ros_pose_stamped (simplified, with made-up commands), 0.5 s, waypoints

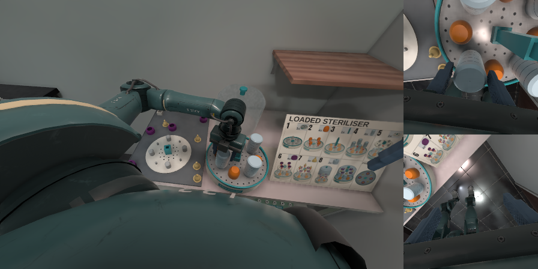R 404 -213 357, 0 0 -100, 0 -100 0, 110. L 376 150 150, 0 1 -100, 16 -99 -1, 60. Base. Head 36 49. Camera 92 46 596, 53 39 -75, 59 -80 0
right_pose: {position: {x: 0.4038, y: -0.2133, z: 0.3573}, orientation: {x: -1.000, y: 0.000, z: 0.000, w: 0.000}}
right_gripper: {position: 0.1100}
left_pose: {position: {x: 0.3760, y: 0.1499, z: 0.1503}, orientation: {x: -0.997, y: -0.082, z: -0.001, w: 0.006}}
left_gripper: {position: 0.0601}
base: {forward: 0.0000, left: 0.0000, turn_left: 0.000}
head: {pan: 0.636, tilt: 0.850}

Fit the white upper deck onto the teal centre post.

right_pose: {position: {x: 0.4041, y: -0.2134, z: 0.3574}, orientation: {x: -1.000, y: 0.000, z: 0.000, w: 0.000}}
left_pose: {position: {x: 0.3721, y: 0.1709, z: 0.2005}, orientation: {x: -0.995, y: -0.096, z: -0.001, w: 0.006}}
